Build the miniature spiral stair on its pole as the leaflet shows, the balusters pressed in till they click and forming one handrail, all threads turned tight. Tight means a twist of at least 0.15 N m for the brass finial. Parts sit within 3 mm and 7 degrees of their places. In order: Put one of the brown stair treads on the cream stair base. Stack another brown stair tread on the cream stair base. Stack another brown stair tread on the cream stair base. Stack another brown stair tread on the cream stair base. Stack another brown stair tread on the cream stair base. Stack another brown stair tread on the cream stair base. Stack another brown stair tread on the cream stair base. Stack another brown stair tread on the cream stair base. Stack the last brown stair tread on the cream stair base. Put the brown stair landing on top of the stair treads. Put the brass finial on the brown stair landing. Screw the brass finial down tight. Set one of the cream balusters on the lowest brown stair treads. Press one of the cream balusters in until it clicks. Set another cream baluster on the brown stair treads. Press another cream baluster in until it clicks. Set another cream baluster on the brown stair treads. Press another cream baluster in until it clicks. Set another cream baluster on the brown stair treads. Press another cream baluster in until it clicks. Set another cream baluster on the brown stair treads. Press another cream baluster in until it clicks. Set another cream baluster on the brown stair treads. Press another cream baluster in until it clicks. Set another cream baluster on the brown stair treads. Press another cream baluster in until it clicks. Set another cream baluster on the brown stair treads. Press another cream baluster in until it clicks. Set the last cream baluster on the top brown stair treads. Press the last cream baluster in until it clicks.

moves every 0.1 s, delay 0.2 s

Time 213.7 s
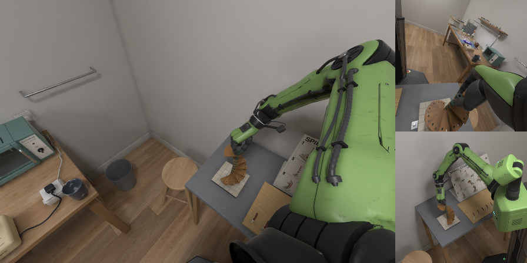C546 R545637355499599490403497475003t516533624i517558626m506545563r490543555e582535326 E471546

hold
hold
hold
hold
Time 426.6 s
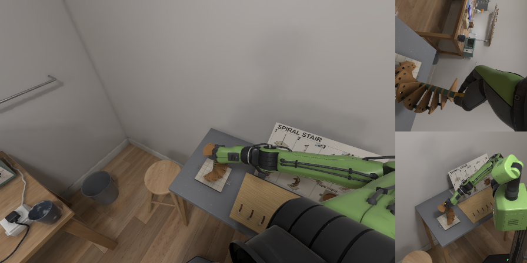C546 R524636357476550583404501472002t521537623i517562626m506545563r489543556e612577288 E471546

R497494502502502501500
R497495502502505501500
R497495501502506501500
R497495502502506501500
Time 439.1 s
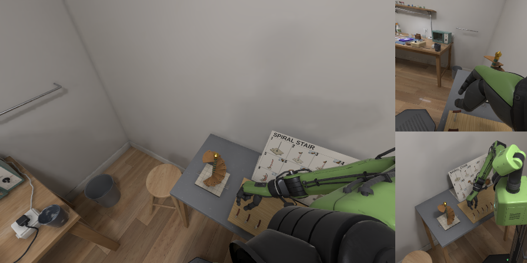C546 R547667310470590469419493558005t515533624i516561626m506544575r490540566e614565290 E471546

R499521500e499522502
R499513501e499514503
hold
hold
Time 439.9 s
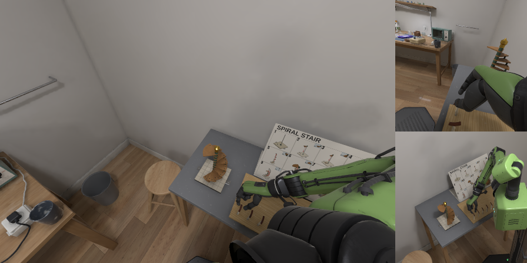C546 R547666310470590469419493558005t515533624i516561626m506544575r490540566e614565291 E471546

R500500499
R500500499499500500500
hold
hold
hold
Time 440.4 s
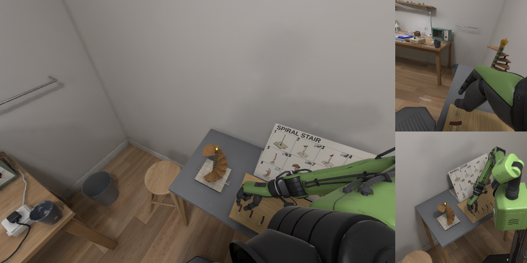C546 R547666310470590469419493559005t515533624i516561626m506544575r490540566e614565291 E471546

R499503500
R499509499e500510499
R500517500e500517499
R500521500e500521499
R500519500e500519500
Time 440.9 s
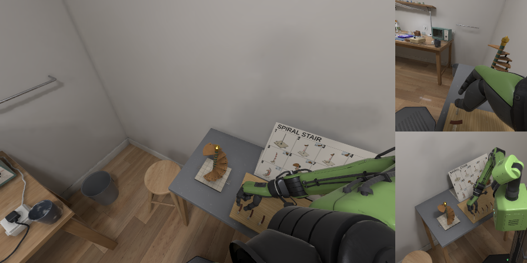C546 R547666310470590469419493558005t515533624i516561626m506544575r490540566e614565291 E471546

R499511500e500511500
hold
hold
hold
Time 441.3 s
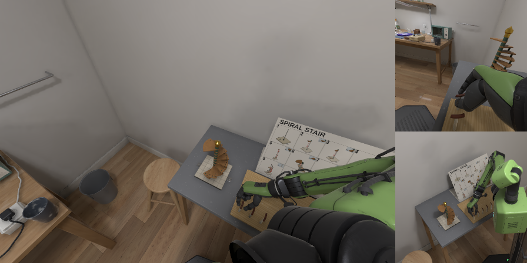C546 R547666310470590468419493558005t515533624i516561626m506544575r490540566e614565291 E471546

hold
hold
R500500501
R500500501501500500500
hold
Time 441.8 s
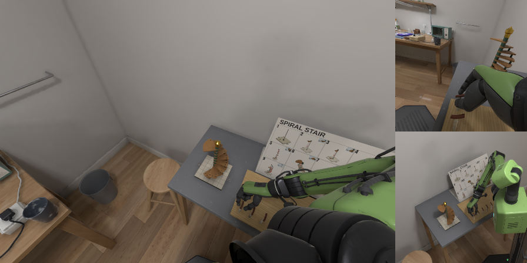C546 R547666310470590468419493559005t515533624i516561626m506544575r490540566e614565291 E471546

hold
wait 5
Rt500505500i500494500
hold
Ri501493500
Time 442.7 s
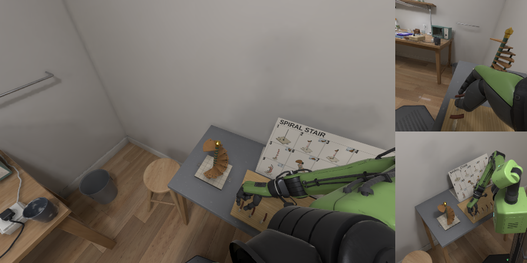C546 R547666310470590469419493558004t515533624i516560626m506544575r490540566e614565290 E471546

Rt500504500i501493499
Rt500501500i501496499
Rt501505498i501494497m500500498r500500498
Ri501496498m500500497r500500497
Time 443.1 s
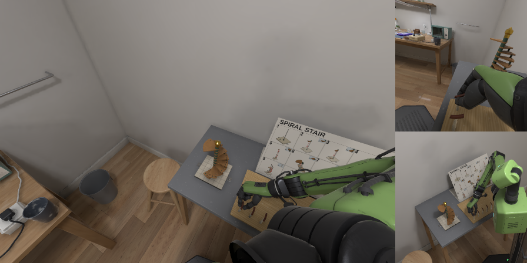C546 R547666310470590469419493558000t515536625i516554626m506544575r490540566e614565290 E471546

Rt501508498i501495499m500500497
Rm500500497r500500497
Rt500506499i500493499m500500497r500500497
Rt500504499i500494498m500500497r500501498
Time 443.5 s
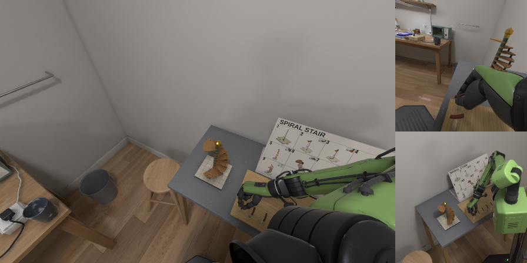C546 R547666310470590469419493558000t515538624i517554626m506544571r490540563e614565290 E471546

R500498500
R500493500t500505498e500493500
R500485500e500486500
R500478499e500479501
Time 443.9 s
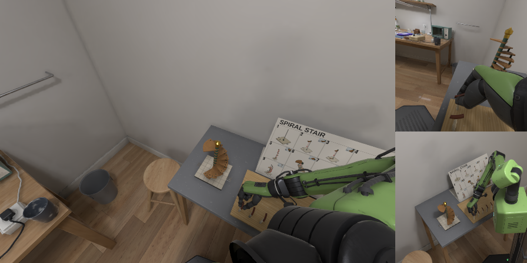C546 R547666310470590469419493558000t515537624i516553626m506544568r490541561e614566290 E471546

R500472499e499476502
R500470499e499475504
R501471500e499476503
R502473499e500477501
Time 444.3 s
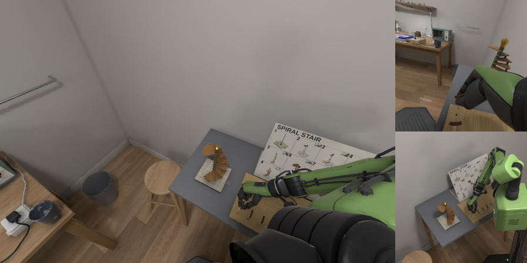C546 R547666310469590468419493558000t515537624i516553626m506544568r490541561e614565291 E471546

R502474499e500477500
R501473498e500477500
R501474498e500478500
R501475499e500478499
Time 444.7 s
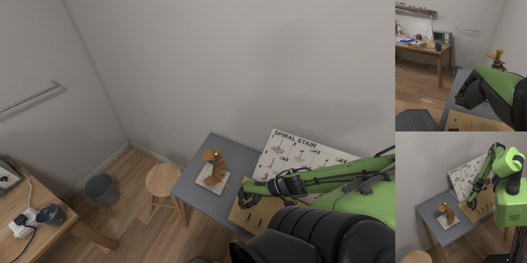C546 R547666310469590468419493558000t515537624i516553626m506544568r490541561e614566291 E471546

R501478499e501479497
R501485499e501485497
hold
hold
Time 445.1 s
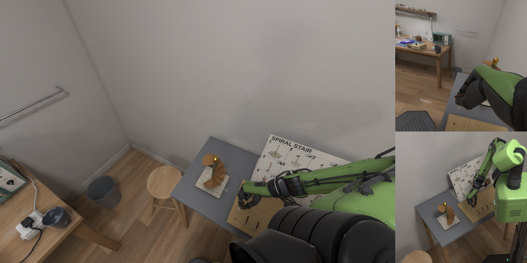C546 R547666310470590469419493558000t515537624i516553626m506544568r490541561e614565290 E471546

hold
hold
Rt502506499i501496499
R499500501500501500500
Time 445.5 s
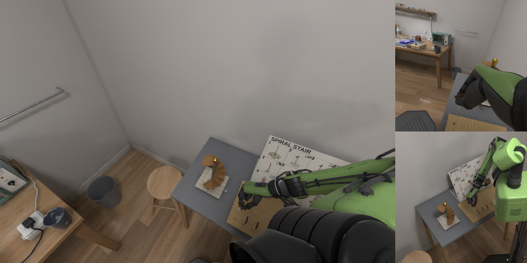C546 R547667310470590469419493558000t515537624i516553626m506544568r490541561e614565290 E471546

R500502504499506498500
R500505509497512496500
R501507514496519494500
R502507517496523493500
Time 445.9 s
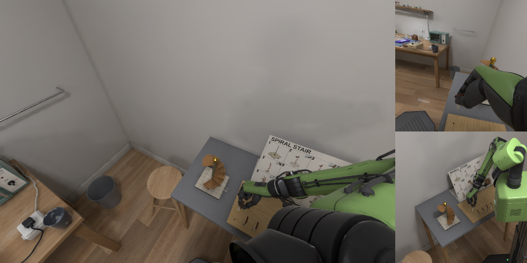C546 R547667312470590470424496565000t516538625i517554626m506544568r490541561e615566289 E471546

R504506517497525493500
R504505517497526494500
R505504516497527495500
R506504516497527495500
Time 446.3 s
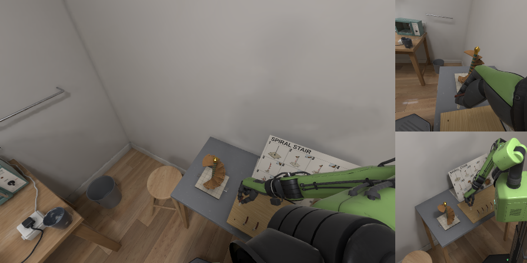C546 R549670321468592477457508590000t516538625i517554626m506544568r490541561e616569285 E471546

R508502515498527496500
R509500514499526497500
R509499512499526497500
R510498511500527498500
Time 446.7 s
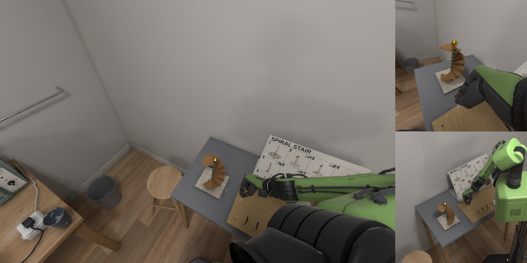C546 R552671326466593485490512599000t516538625i517554626m506544568r490541561e616573281 E471546

R511497510500527498500
R512496509501527499500
R512495508501527499500
R513494506502527499500
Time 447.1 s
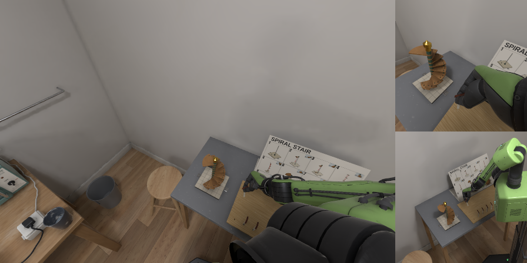C546 R557670332465594501534512593000t516538625i517554626m506544568r490541561e616577277 E471546

R514493504502526500500
R514492503503526500500
R515491501503527500500
R515491499504527500500
